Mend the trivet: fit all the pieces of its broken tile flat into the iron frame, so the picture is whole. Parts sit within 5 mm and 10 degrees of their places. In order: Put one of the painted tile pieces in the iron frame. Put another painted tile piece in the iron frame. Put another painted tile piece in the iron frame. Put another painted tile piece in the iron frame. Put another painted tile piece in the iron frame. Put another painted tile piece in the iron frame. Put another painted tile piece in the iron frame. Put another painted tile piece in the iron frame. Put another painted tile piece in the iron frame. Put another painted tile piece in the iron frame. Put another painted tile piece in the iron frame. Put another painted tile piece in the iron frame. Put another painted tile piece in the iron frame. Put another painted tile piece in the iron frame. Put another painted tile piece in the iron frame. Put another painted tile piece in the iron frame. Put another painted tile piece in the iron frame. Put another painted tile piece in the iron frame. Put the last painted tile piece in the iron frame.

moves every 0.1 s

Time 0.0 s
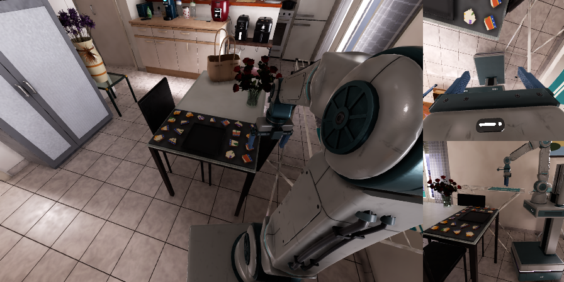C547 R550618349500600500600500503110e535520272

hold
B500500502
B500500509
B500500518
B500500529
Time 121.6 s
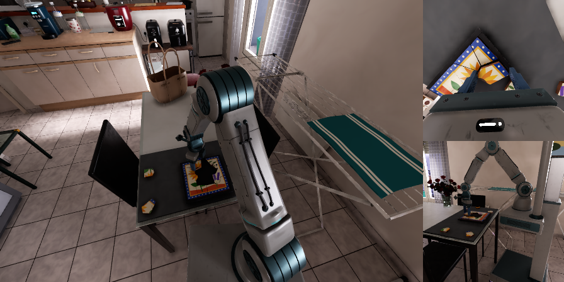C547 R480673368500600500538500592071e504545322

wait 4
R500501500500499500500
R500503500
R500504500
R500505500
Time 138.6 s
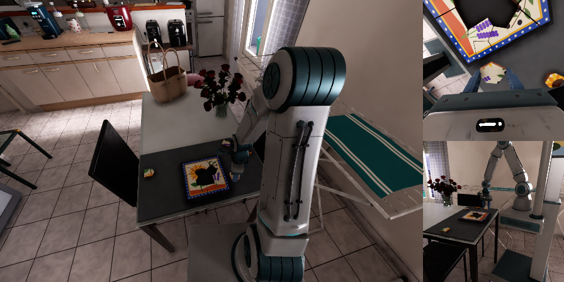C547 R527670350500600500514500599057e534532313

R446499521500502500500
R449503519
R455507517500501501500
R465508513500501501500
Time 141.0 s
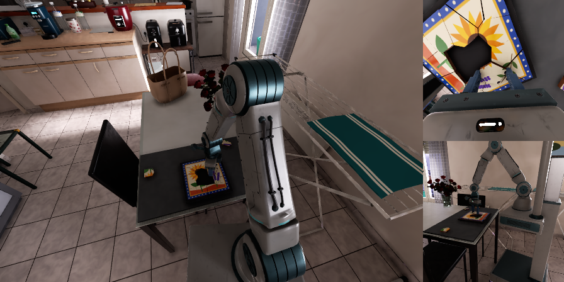C547 R499676361500600500517500599062e517541323

hold
hold
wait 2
R500494500
R501488501500501500500
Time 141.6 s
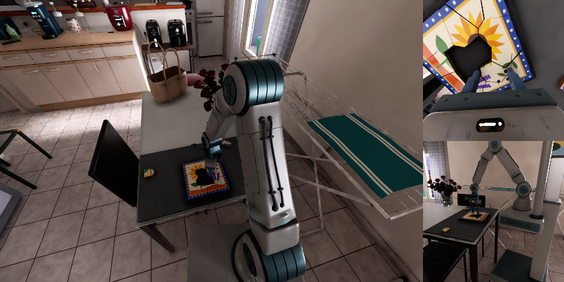C547 R499675361500600500517500599062e518540323

R507482504500507500500e504490488
R515481509500516500496e505491489
R526487517500530500500e507496495
R537495524500541500500e508502504
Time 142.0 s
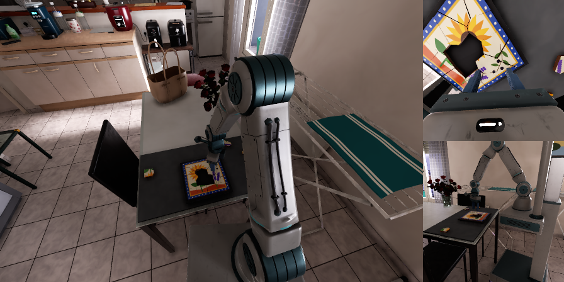C547 R505669364500600500538500593058e520537319

R544500528500548500500e507506510
R546500529500550500500
R546500529500551500500
R545500530500551500500
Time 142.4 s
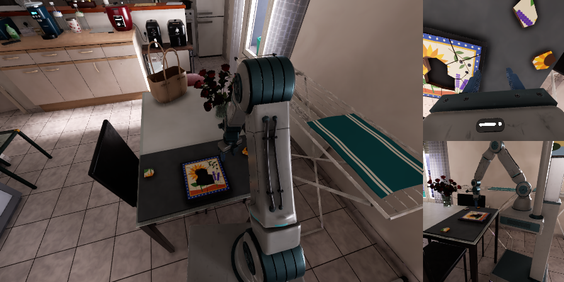C547 R523669376500600500589500547058e523540323

R545503529500551500500
R545505528500550500500
R542508526500546499500
R537511524500541499500
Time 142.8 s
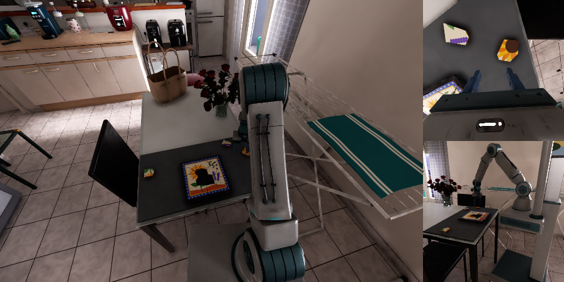C547 R540670387500600500598500478058e525547331

R529511519500533500500
R522510514501524500500
R513507508501515500500
R507505504500508500500
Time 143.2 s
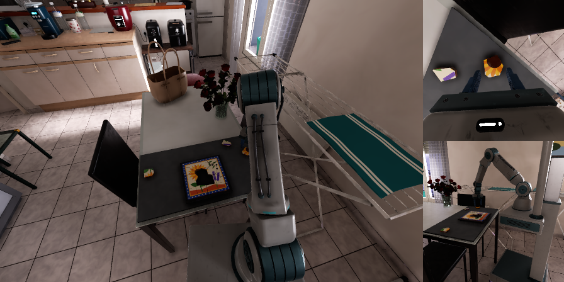C547 R550674393500600500583500444058e526553338

R503502502500503500500
R501501501
hold
hold
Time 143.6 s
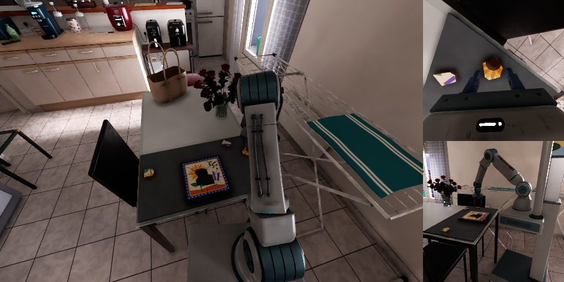C547 R551675394500600500581500442058e527554338

hold
R499506500
R499512500
R499514499
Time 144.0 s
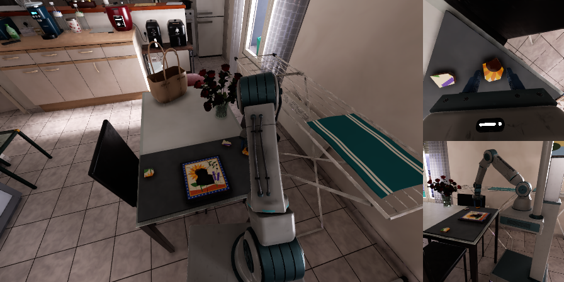C547 R550678394500600500581500442058e527555339

R500511500
R500507500
R500504500
hold
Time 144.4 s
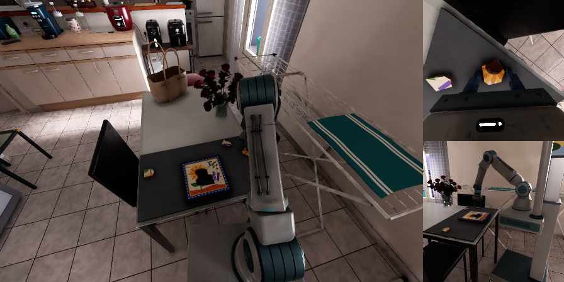C547 R550681394500600500581500442058e527557341

hold
R500500500500500500486
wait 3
R500500500500500500496
hold
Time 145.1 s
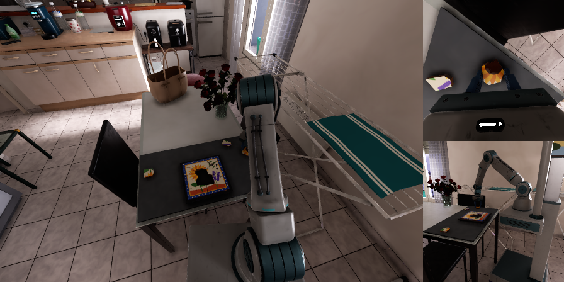C547 R550681394500600500581500442047e527557341

hold
R500492500
R499483499500499500500
R494474496500494500500
R486472492500486500500
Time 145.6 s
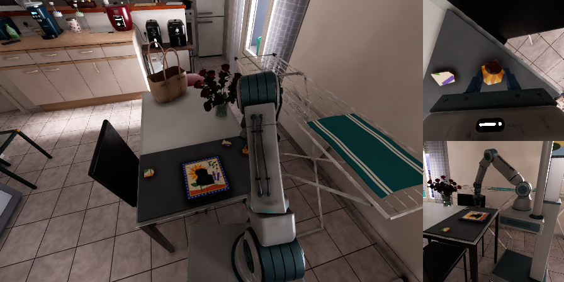C547 R549675393500600500583500444047e526553338

R472479484500472500500
R461489478500461500500
R455497474500455500500
R453499473500453500500
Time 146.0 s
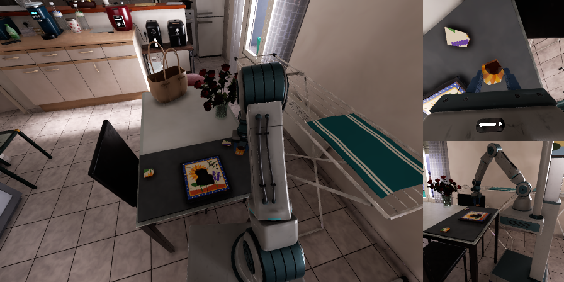C547 R536669385500600501600500490047e524545329

R452500472499452500500e489488484
R452499472499452500500
R452500473500452500500
R453500473500452500500
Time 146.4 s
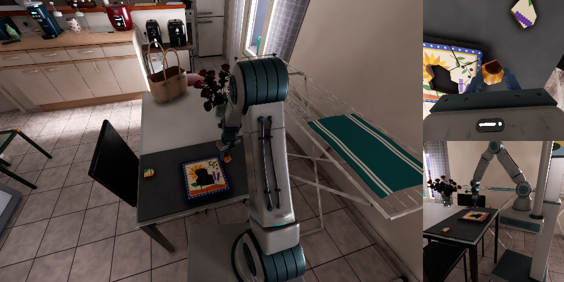C547 R516669374500600500583500555047e520540323

R452502472500452500500
R453504472499453500500
R456505474499456500500
R461506478500461501500
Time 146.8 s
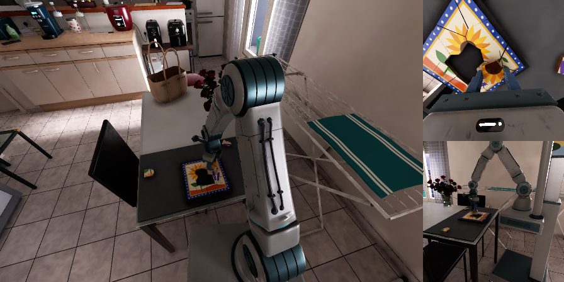C547 R497671363501600500531500595047e516539320

R469506482500469501500
R478505487500477500500
R486504492500486500500
R492503496500493501500
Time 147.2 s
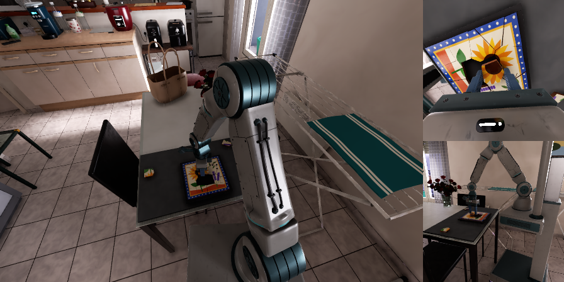C547 R487673358500600500496500600047e513540320

R497501498500497501500
hold
hold
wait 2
R501501500
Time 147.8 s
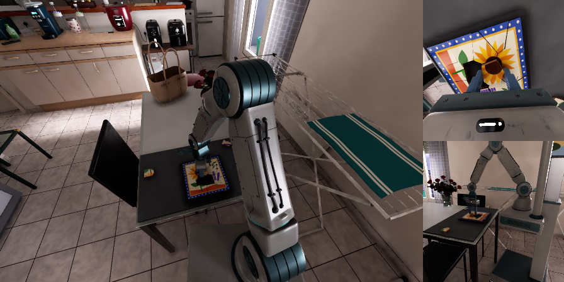C547 R486673357499600500494500600047e513540320

hold
R501503500
R501504500
R500505500
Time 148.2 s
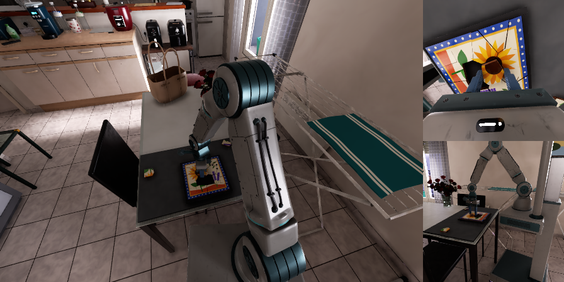C547 R487675357499600500494500600047e512541321

R499503501
R499502502
hold
R500501501
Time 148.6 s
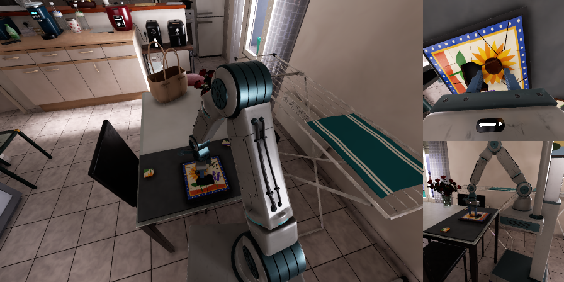C547 R486676358499600500494500600047e512541322

R500501500
R500501500500500499510
R500500500500500499505
R500500500
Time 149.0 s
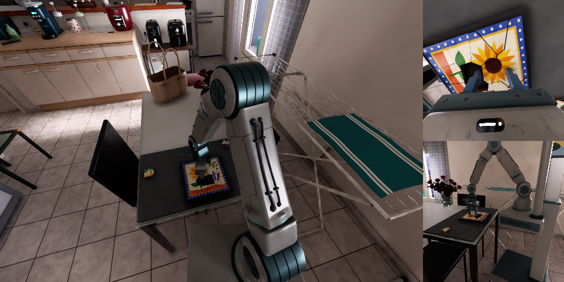C547 R486676358500600500494500600053e511542322

hold
hold
hold
R500494500
R499488500
